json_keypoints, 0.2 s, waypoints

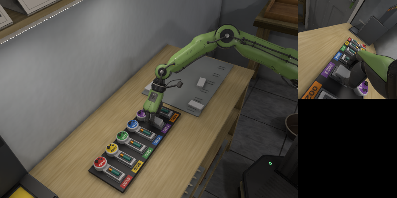R 534 -536 51, 0 -2 -100, 94 34 0, 28, tips 15 27 124, 23 70 125, 7 70 125, -10 43 56. Base. Camera 984 82 918, -41 -59 -70, -79 61 -5
{"arm": {"points": [533.7, -534.0, 170.9, 511.8, -544.3, 50.9, 556.5, -527.9, 50.8], "thumb": [15.0, 27.2, 123.6], "index": [23.4, 70.2, 124.9], "middle": [6.6, 69.5, 124.8], "ring": [-9.9, 43.2, 56.0]}, "base": [0.0, 0.0, 0.000]}

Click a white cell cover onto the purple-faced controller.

{"arm": {"points": [534.7, -532.4, 169.7, 519.5, -541.8, 49.9, 550.3, -529.9, 49.6], "thumb": [18.7, 62.5, 108.6], "index": [21.4, 52.5, 119.9], "middle": [5.7, 50.5, 117.4], "ring": [-9.9, 43.3, 56.0]}}
